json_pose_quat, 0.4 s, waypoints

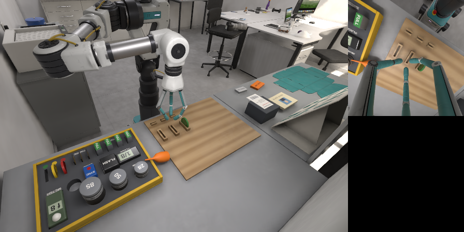R 502 -121 110, 0 0 -100, -3 100 0, 23, tips 0 -18 199, 15 9 200, -15 9 199. Base. Camera 979 -419 598, -63 41 -65, 51 86 5
{"arm": {"position": [0.502, -0.121, 0.110], "rotation": [0.002, 0.017, -1.000, 0.000], "gripper": 0.023, "thumb": [0.000, -0.018, 0.199], "index": [0.015, 0.009, 0.200], "middle": [-0.015, 0.009, 0.199]}, "base": [0.000, 0.000, 0.000]}

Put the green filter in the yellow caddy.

{"arm": {"position": [0.501, -0.037, 0.086], "rotation": [0.001, 0.017, -1.000, -0.003], "middle": [-0.015, 0.009, 0.200]}}
